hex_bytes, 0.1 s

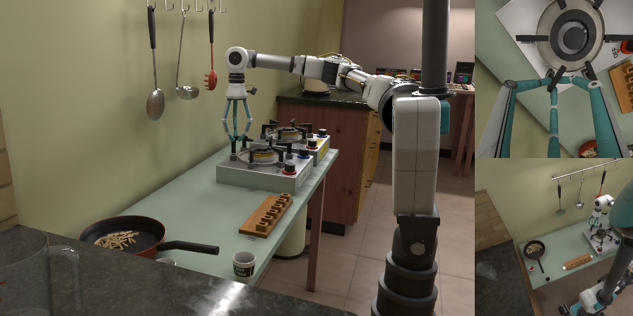R 2 420 1506, 1 100 -7, 12 -7 -99, 11, tips 0 -10 199, 11 6 200, -11 7 200. Camera 1357, 0 31 95, 100 -1 0

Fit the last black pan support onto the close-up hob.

80A802841800800800ECD800800800800800800800800800
